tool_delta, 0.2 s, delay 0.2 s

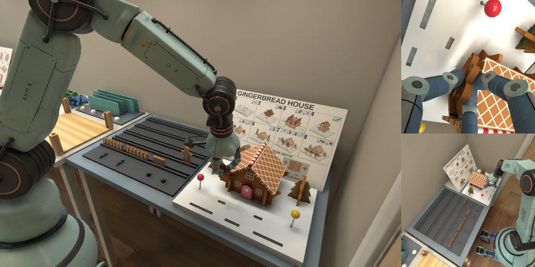R 73 427 549, 11 98 19, 49 -22 84, 4, tips 0 -12 146, 6 6 144, -6 6 144. Base. Camera 573, 0 49 87, 100 -1 0

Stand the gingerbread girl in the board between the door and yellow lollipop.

R406477528490500500496t500515491i487489490m513490490 B500500500
